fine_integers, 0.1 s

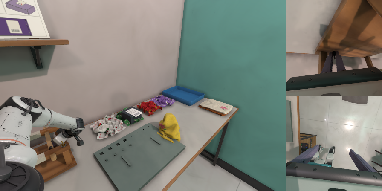R 416 -145 416, 0 0 -100, 0 -100 0, 128. L 130 859 40, -44 63 -65, -82 -58 0, 13. Base. Head 49 24. Camera 131 69 614, 60 69 -41, 75 -66 0
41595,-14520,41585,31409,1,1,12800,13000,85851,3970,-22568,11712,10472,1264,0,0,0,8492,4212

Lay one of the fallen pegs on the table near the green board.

41600,-14530,41557,31409,0,1,12800,13196,85545,4421,-22564,11720,10463,6,-4,0,1,8487,4213
